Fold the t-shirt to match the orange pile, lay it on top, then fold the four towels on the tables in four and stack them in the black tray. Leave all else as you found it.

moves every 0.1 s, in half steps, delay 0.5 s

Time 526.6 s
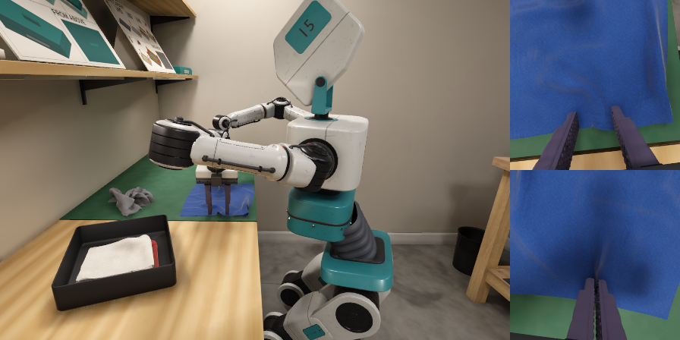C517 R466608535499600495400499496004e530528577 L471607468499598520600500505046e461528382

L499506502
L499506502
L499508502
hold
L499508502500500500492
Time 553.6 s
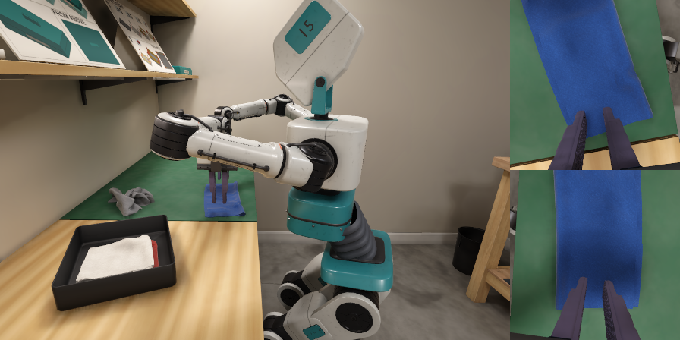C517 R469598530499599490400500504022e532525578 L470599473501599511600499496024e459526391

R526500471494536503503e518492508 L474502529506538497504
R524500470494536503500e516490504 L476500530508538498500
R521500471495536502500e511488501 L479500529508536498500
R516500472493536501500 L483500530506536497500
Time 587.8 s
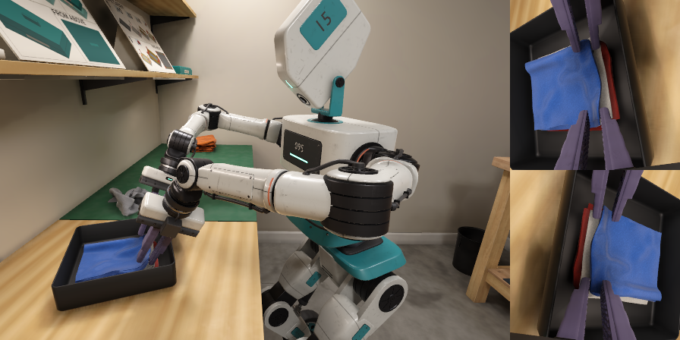C517 R428599415470586459417455468016e457532517 L438599390449585517584544532016e533535335

R504488505 L506490497
R503488506 L508488498
R502486505501500498500 L507486499
R501484507502502497500 L506482497499500497500
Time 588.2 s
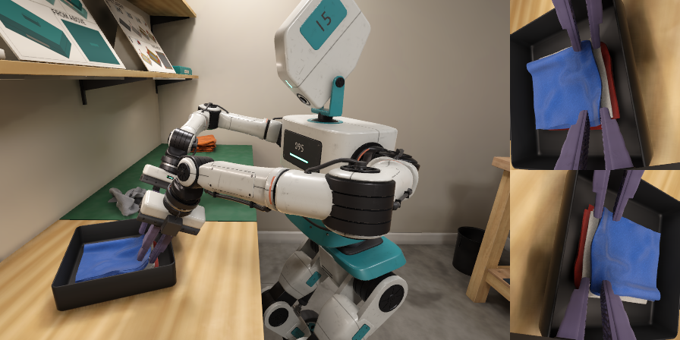C517 R429598415470586459417455468016e457532518 L438598390449585517584544532016e533535335

R500480509503504495503 L508480493501500494503
R499476511504504493500 L511476492502500492500
R499472511505504491505 L512474491503500490505
R499470513506504490500 L510470490501500489500
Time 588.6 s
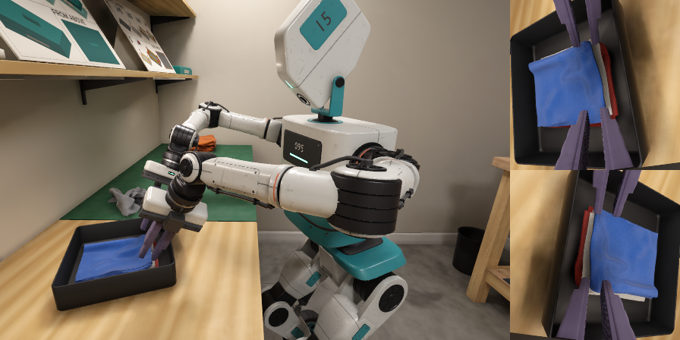C517 R430595416470586459416455468016e457531519 L440596389449585517584544532016e535534334

R497472514508504491500 L511468488501498489503
R495478518508506491500 L514470487501498489500
R495484520506506490504 L516472488501500489500
R493492528506510490500 L518472489501500489500
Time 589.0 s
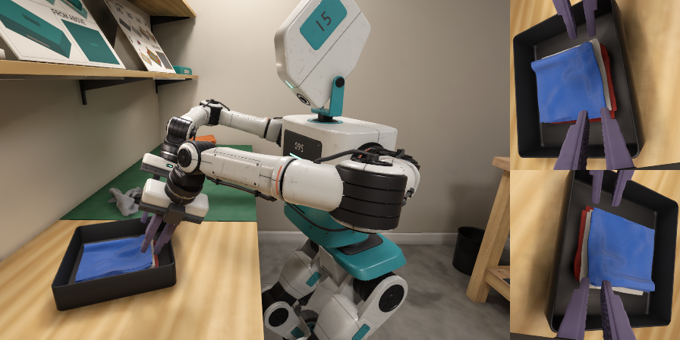C517 R430590419473588462414460469017e458529519 L442590388453587517586540532021e536532334

R489498535505514491500 L519474490500500491503
R487500548505516491500 L521476491499498493500
R484502557505518491504 L522476489499498493500
R479502566504518493500e508496539 L524476490500500491500
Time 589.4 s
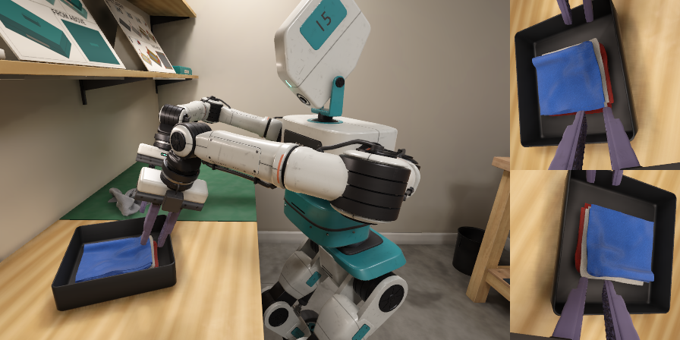C517 R429585422479592467410468471025e458526518 L445584385460590518588532534024e536529335

R478504572505518491500e511496543 L525478489499500493500
R475502578505518491500 L526478490499498493500
R474504579505518491504 L528478491499498493504
R473504577505516491500 L530478492499500493500
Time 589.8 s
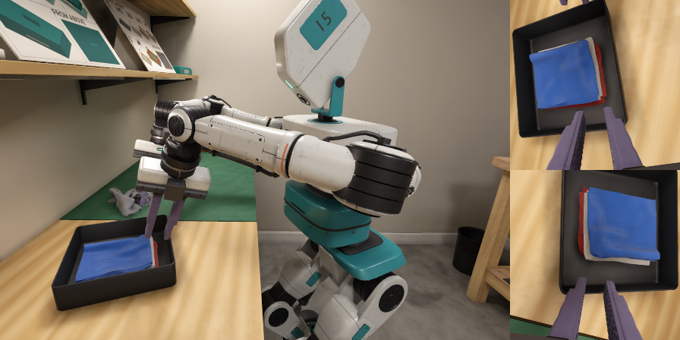C517 R426584431482594472405476479029e459525521 L449578383466592518590527534027e537527335

R473504572505516491500 L530480492498500492505
R476504564504518493500 L530482492500498491500
R477504558504518493500 L530482492499498493500
R477504554501518494500 L533482491499500493500e515484497
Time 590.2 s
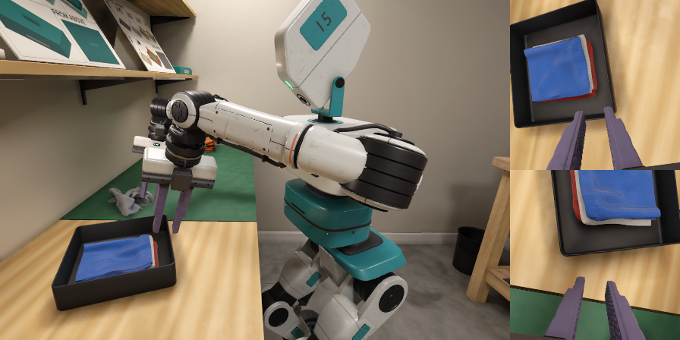C517 R421585447485596477402482492033e461525530 L455573381471594518591522535027e539524334

R478506552501518494503 L532484493499500493503
R477506549501520494500 L532486493499500493500
R477508545501518494500 L532486493499500493500
R477508542501516494500 L532486493499498493500
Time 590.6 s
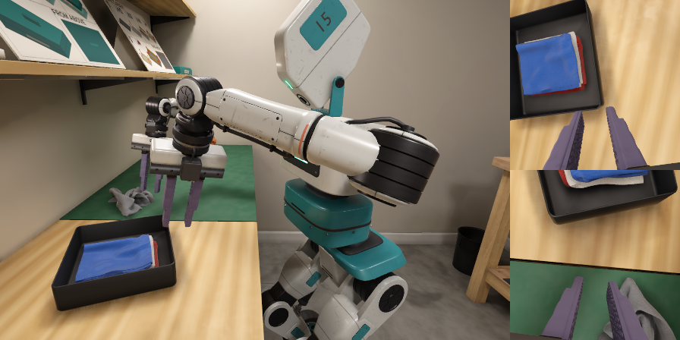C517 R416585462488598482401489505033e463527538 L461569379476595518592517536032e542522333

R478508540500516496500 L531488494
R479506537500516496500 L528490495500500496500
R481506533502514497500 L528492495498500495503
R481508530502512497500 L525492496498500495500
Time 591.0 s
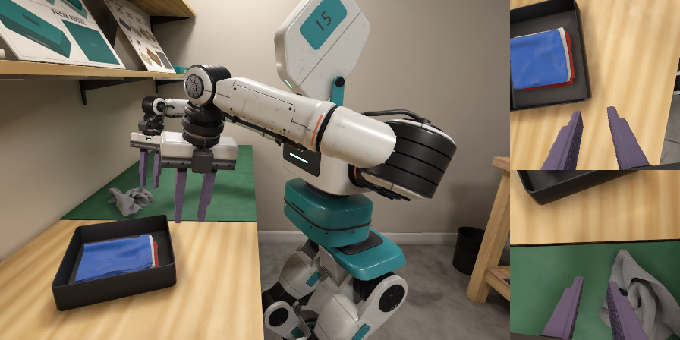C517 R411587473490598484402494519033e464529542 L468565377481597517593512536035e545520332

R482508529500512496500 L525494496500500496500
R485506523500512496500 L523494497500500496500
R489504519501510498500 L518496496500500496500
R493504512 L511498497
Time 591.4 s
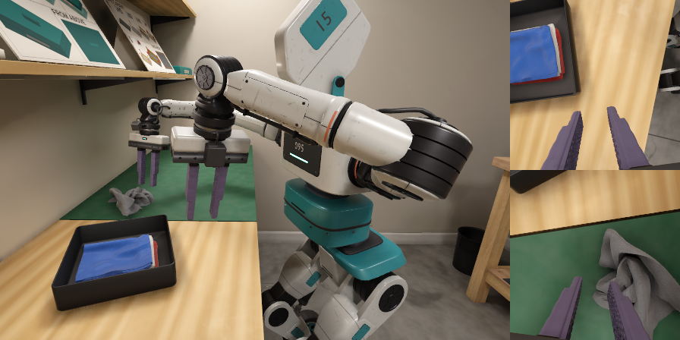C517 R406588482493599485405498530036e465530544 L475562376484597517593509536035e549519331

L504498500
R500500500500500500500
hold
hold
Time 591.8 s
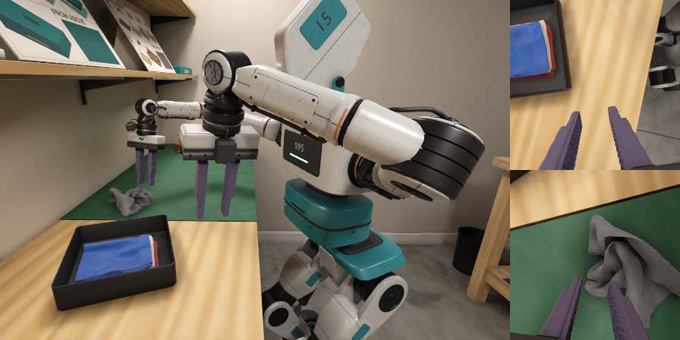C517 R403590488495599486408500539036e464531544 L480561375487598516593506536038e551519330

R504502500
R509508500
R512512500e508498511
R513516501
R513518501
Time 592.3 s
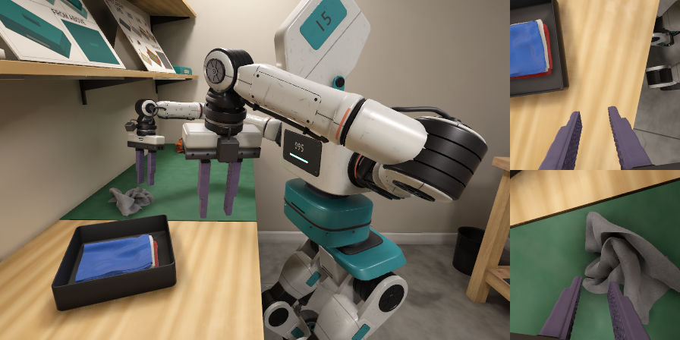C517 R402590489494599486408500540036e465531545 L481561375488598516593505536038e552519330

R512522500 L500500500
R507524499
R503526499
R500528500
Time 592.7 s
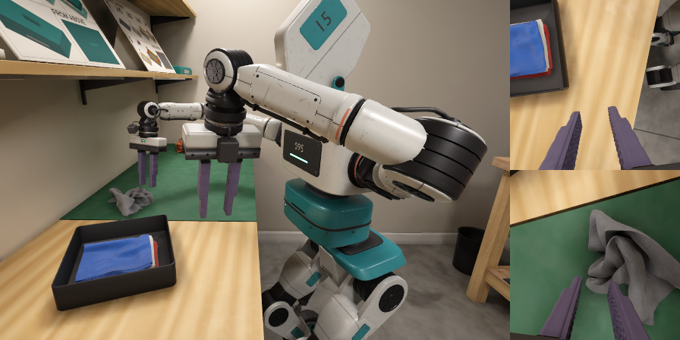C517 R404592489494599486408500540036e465531546 L481561375488598516593505536038e552519330

R500530500
R502530501
R503526499
R501524498
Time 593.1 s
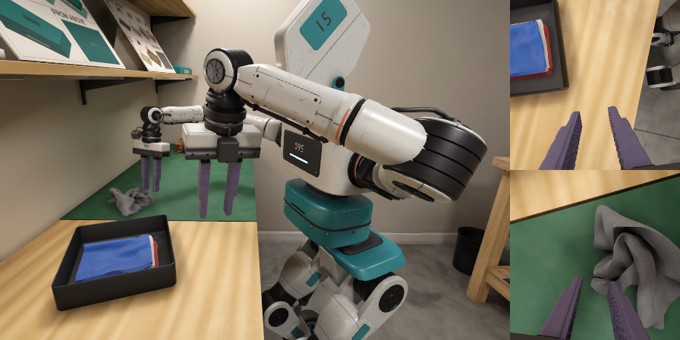C517 R406597489494599486408500540036e466533548 L481561375488598516593505536038e552519330

R500520500
hold
R500504500
hold
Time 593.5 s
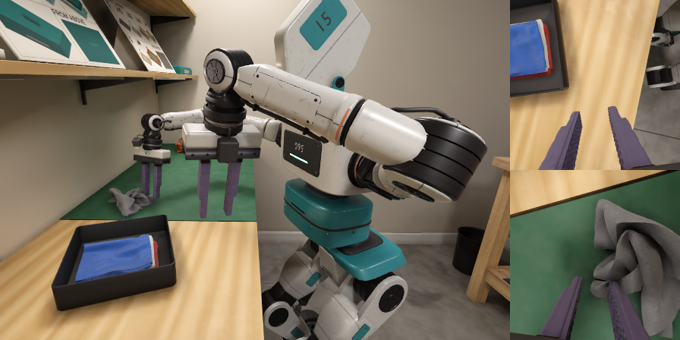C517 R406603489494599486408500540036e466535549 L481561375488598516593505536038e552519330

hold
hold
hold
R499502502500500500497
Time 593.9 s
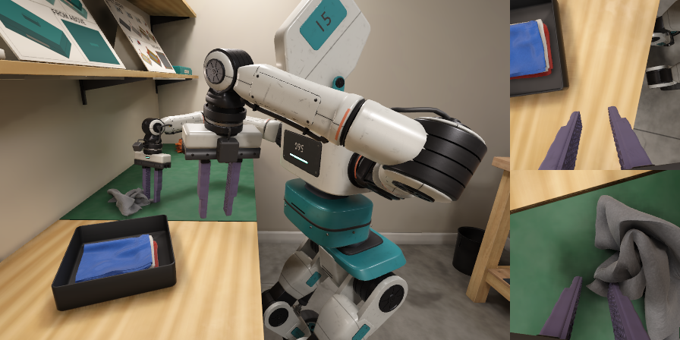C517 R407606489494599486408500540036e466537549 L481561375488598516593505536038e552519330

hold
R498504503500500500495
R496504503
R496502503500500500494
R496500503500500500488
R496500503
R496502503500500500490
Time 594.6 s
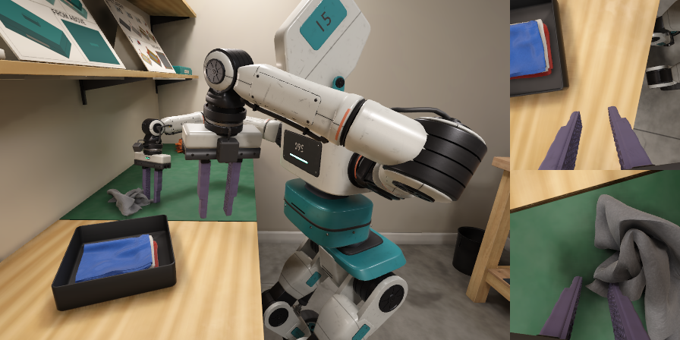C517 R407607489494599486408500540036e466537549 L481561375488598516593505536038e552519330

R495500502500500500490
R494500503500500500497
R494500503
R494502503
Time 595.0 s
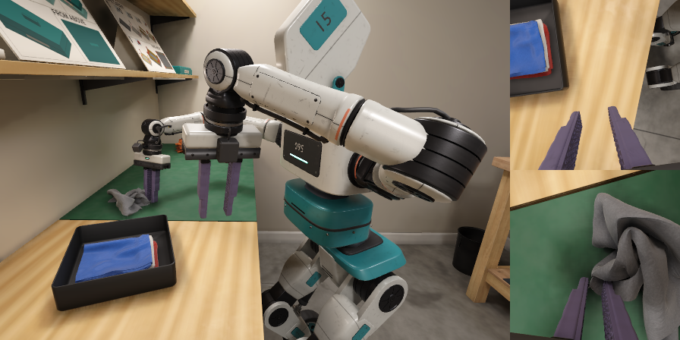C517 R406607489494599486408500540020e466537549 L481561375488598516593505536038e552519330

R492500502
R492500502
R495500502500500500495
hold
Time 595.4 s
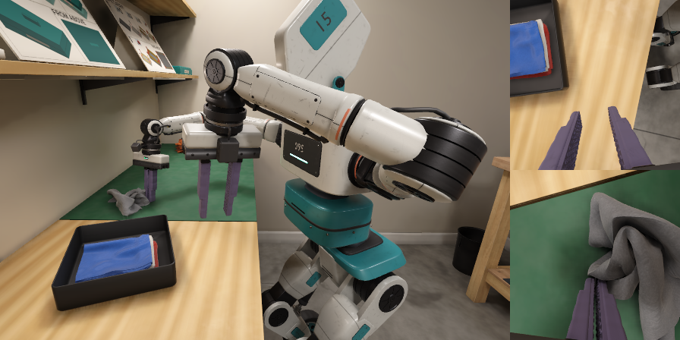C517 R405607490494599486408500540004e465537548 L481561375488598516593505536038e552519330

hold
hold
hold
R502496501501498503500
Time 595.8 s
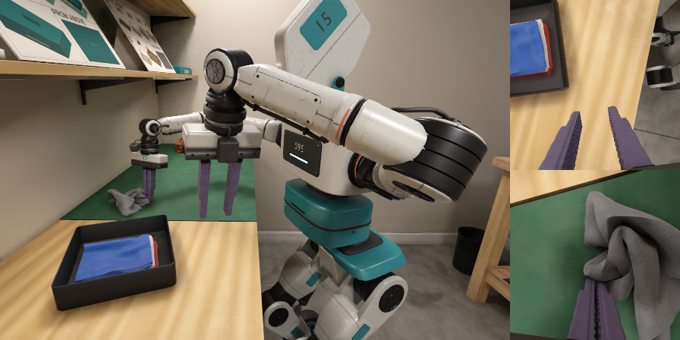C517 R403607491494599486408500540003e465537547 L481561375488598516593505536038e552519330

R506490501
R510486503501498503500
R511486501501496503500
R512482502503496504500
R516478504503496504500
R518476505503496504500
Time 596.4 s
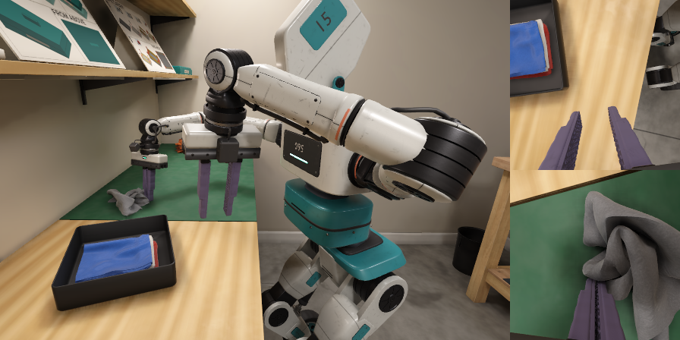C517 R403607491494599486408500539002e465537548 L481561375488598516593505536038e552519330

R519476506503496504500
R522472506502496505500
R524468506502494505500
R527464508502494508500e520484522
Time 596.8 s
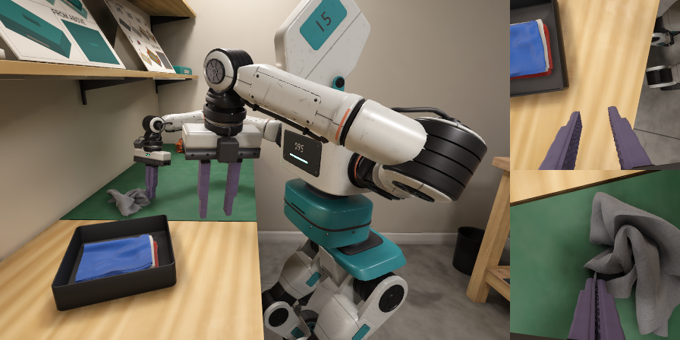C517 R405604491492599487407497537002e467536550 L481561375488598516593505536038e552519330

R534462510504492509500
R539458513503490511500
R540456515503490511500
R541454516505492512500
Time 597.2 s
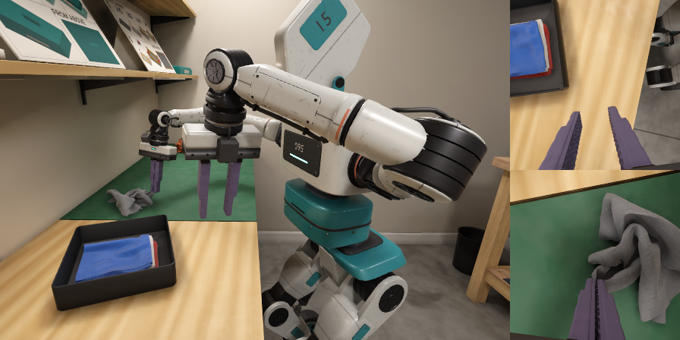C517 R409599492489599488406493535002e470534554 L481561375488598516593505536038e552519330

R541450514505492512500
R536446513504490514500
R530442512504490514500
R527436513503490515500
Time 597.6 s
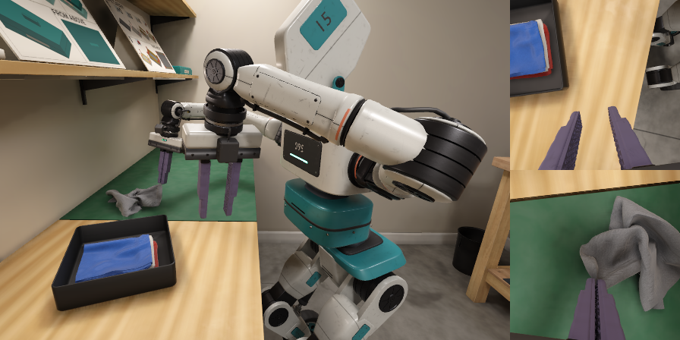C517 R417590494481598490405485528002e475532561 L481561375488598516593505536038e552519330

R524432514504490518500
R523430513504490518500
R519428511504490518500
R516428509504492518500
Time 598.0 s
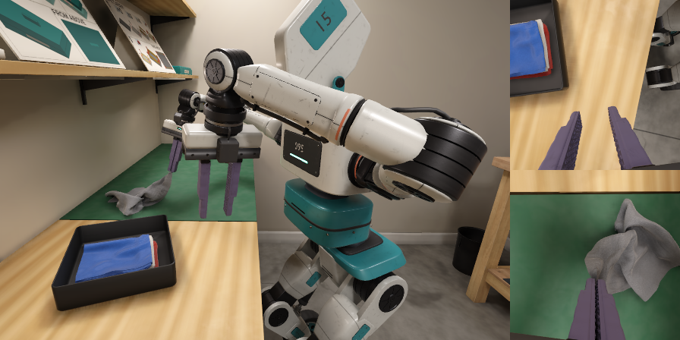C517 R425578498472595491406474521002e481532567 L481561375488598516593505536038e552519330

R513428510502492517500e515484506
R511430509503492515500
R509432508501492514500
R508434507501494514500
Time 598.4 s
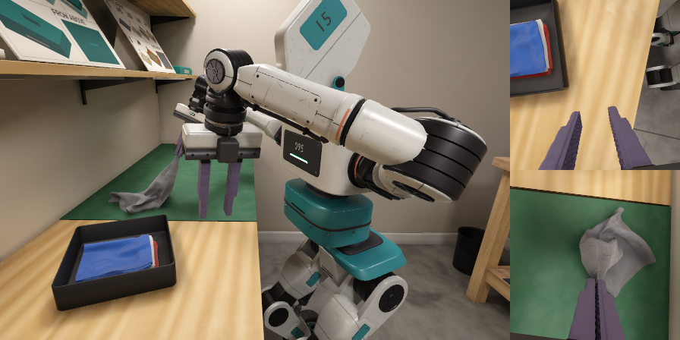C517 R431564501460591490409461514002e486531571 L481561375488598516593505536038e552519330

R508436507502494513500
R507440504500494512500
R504444505500496512500
R503446504500496512500
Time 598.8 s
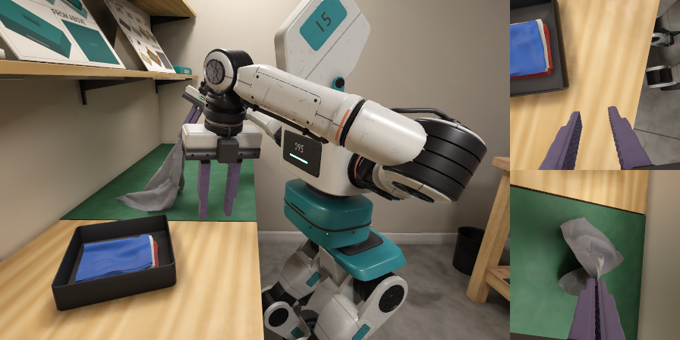C517 R434550502450586489413450508002e489528572 L481561375488598516593505536038e552519330

R503448504501496510500
R503454504500496509500
R503458504500496509500e507484499
R501462503501498507500
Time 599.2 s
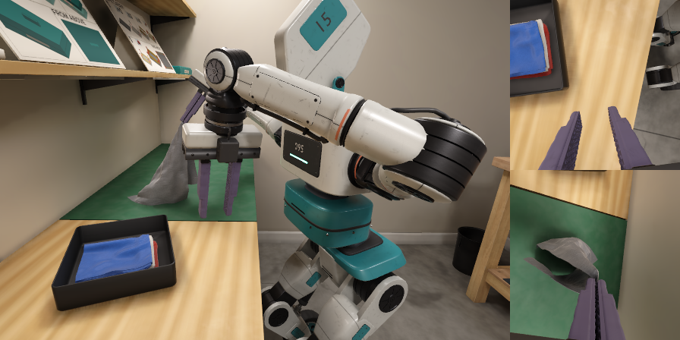C517 R436534504441580487419441503002e489525571 L481561375488598516593505536038e552519330

R500468500501498507500
R500482500
hold
hold
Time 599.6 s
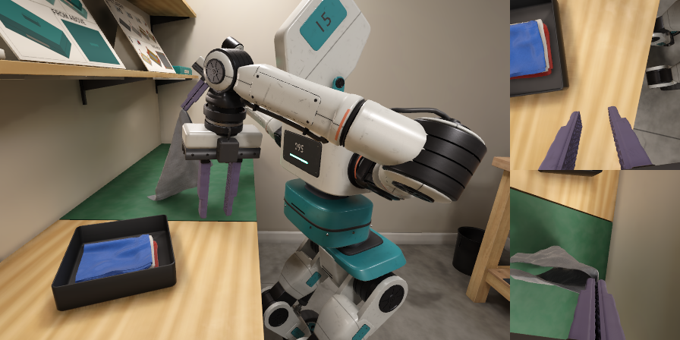C517 R436523505436575485424435500002e489522570 L481561375488598516593505536038e552519330

hold
hold
hold
hold
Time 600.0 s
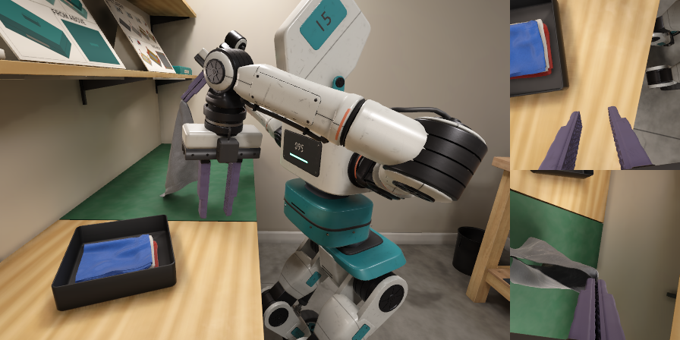C517 R437516505433572484427432499002e490519569 L481561375488598516593505536038e552519330

hold
hold
hold
hold
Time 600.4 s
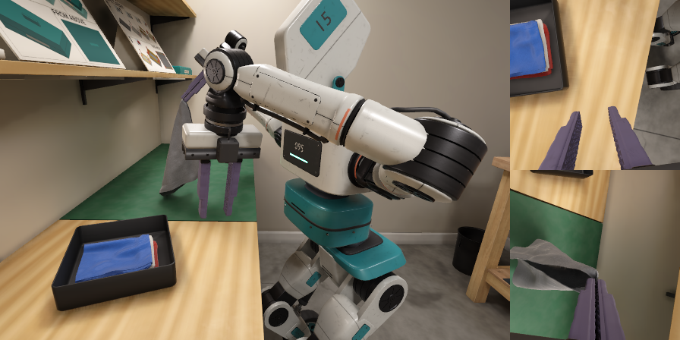C517 R437516505433572484427432499002e490519569 L481561375488598516593505536038e552519330

hold
hold
hold
hold
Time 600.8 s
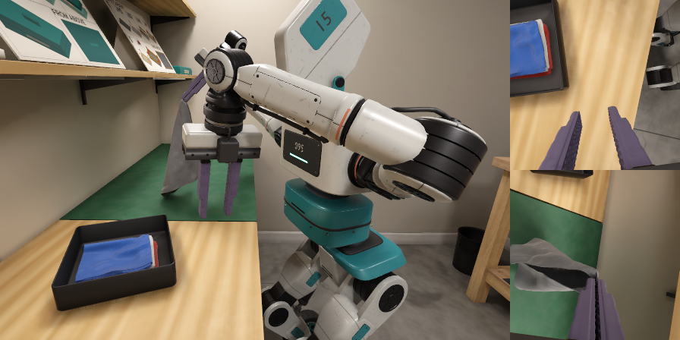C517 R437516505433572484427432499002e490519569 L481561375488598516593505536038e552519330

hold
hold
hold
hold
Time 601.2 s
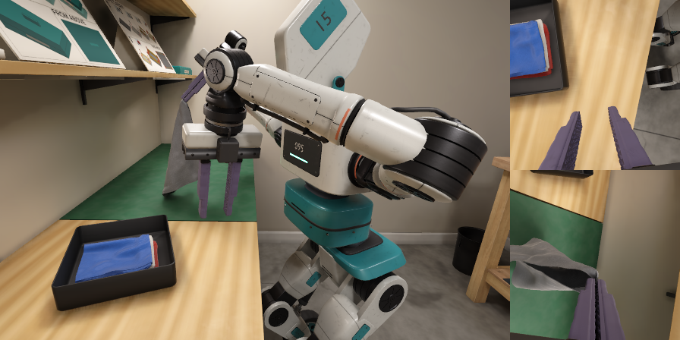C517 R437516505433572484427432499002e490519569 L481561375488598516593505536038e552519330

hold
hold
hold
hold
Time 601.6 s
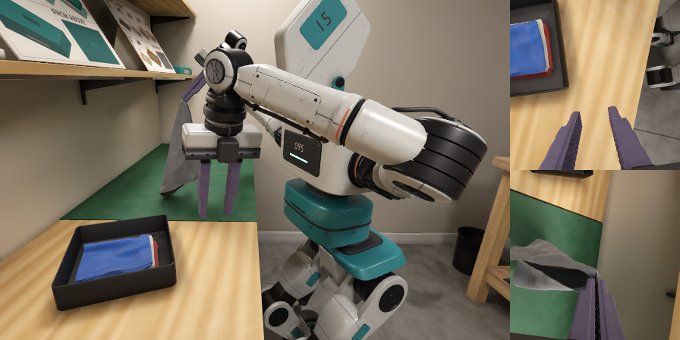C517 R437516505433572484427432499002e490519569 L481561375488598516593505536038e552519330

hold
hold
hold
hold
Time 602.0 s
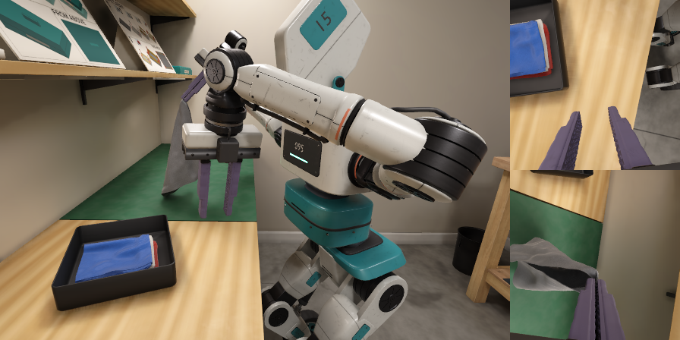C517 R437516505433572484427432499002e490519569 L481561375488598516593505536038e552519330

hold
hold
hold
hold
